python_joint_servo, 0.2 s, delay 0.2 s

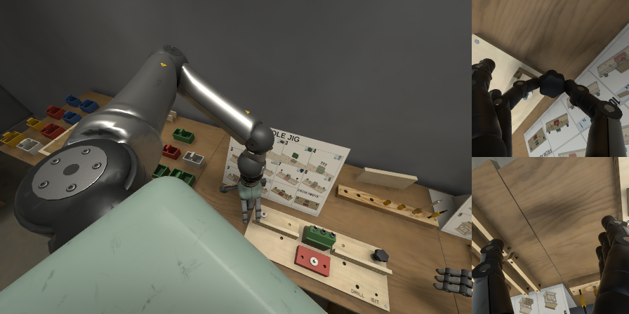R joints 101 59 -125 91 -65 5 31, 519 -432 121, 0 0 -100, 0 100 0, 126, tips 0 -75 145, 23 74 147, 0 74 147, -23 74 147. L joints 89 47 -115 131 -70 -18 41, 349 205 100, 0 0 -100, 65 76 0, 29, tips 0 26 144, 23 -78 145, 0 -21 146, -23 -78 145. Torso joints 852. Base. Head 42 53. Camera 111 49 731, 45 40 -80, 67 -75 0
right.servo_j([1.772, 1.027, -2.182, 1.582, -1.128, 0.096, 0.544])
right.gripper.move(0.126)
right.move_thumb(0.000, -0.075, 0.145)
right.move_index(0.023, 0.074, 0.147)
right.move_middle(0.000, 0.074, 0.147)
right.move_ring(-0.023, 0.074, 0.147)
left.servo_j([1.552, 0.816, -2.014, 2.294, -1.226, -0.314, 0.722])
left.gripper.move(0.029)
left.move_thumb(0.000, 0.026, 0.144)
left.move_index(0.023, -0.078, 0.145)
left.move_middle(0.000, -0.021, 0.146)
left.move_ring(-0.023, -0.078, 0.145)
torso.move(0.852)
base.move(0.000, 0.000, 0.000)
head.move(0.728, 0.918)

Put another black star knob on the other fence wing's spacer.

right.servo_j([1.774, 1.028, -2.182, 1.585, -1.130, 0.096, 0.545])
left.servo_j([1.611, 0.567, -2.003, 2.224, -1.216, -0.222, 0.906])
left.gripper.move(0.015)
left.move_thumb(0.000, 0.016, 0.141)
left.move_middle(0.000, -0.006, 0.141)
head.move(0.727, 0.918)
